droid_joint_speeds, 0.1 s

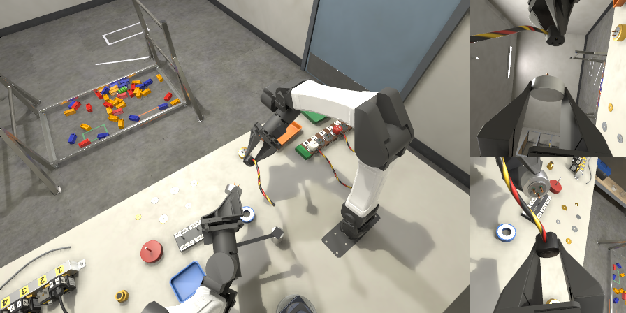R joints -1 12 101 66 33 49, 361 -144 185, 3 84 -54, 75 34 57, 27. L joints 63 7 156 -84 125 76, 302 -45 180, 87 -47 14, 19 6 -98, 44. Camera 68 84 752, 48 -29 -83, -60 -80 -7

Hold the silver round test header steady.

[-0.06, 0.02, -0.14, -0.15, 0.11, -0.06, 0.77, 0.00, 0.00, 0.00, -0.22, 0.14, 0.00, 0.55]
